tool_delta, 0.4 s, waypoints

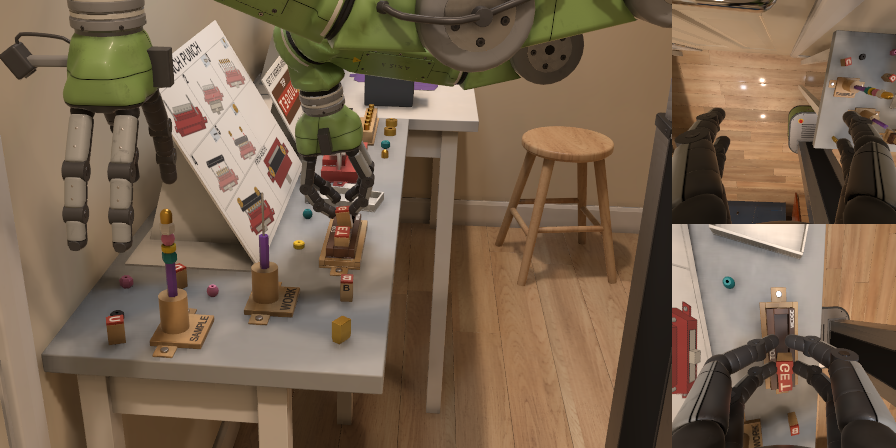R 12 473 1149, 18 98 12, 98 -17 -11, 6, tips 18 -13 144, 18 9 143, -18 16 146, -18 -15 146. L -182 286 696, 0 100 0, 7 0 100, 126, tips 18 74 147, 18 -74 147, -18 -74 147, -18 74 147. Base. Camera 542, 0 40 91, 100 0 0

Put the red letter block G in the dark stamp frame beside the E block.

R499500500500500500494t500526484i500465475m500455469r500544469 L500500500 B500500500
